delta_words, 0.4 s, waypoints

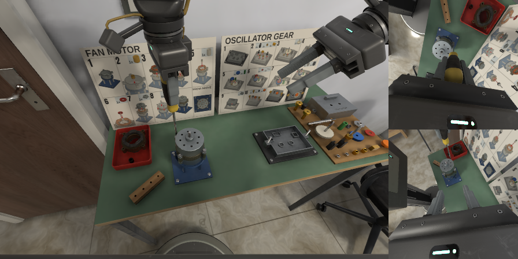R 199 195 300, -70 71 0, 0 0 100, 46. L -52 231 297, 0 100 0, -38 0 92, 29. Base. Head 0 50. Camera 511, 0 77 64, 100 0 0

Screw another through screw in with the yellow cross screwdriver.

R right 0 L down 6 near 1 ccw 22 close 29 B500500500
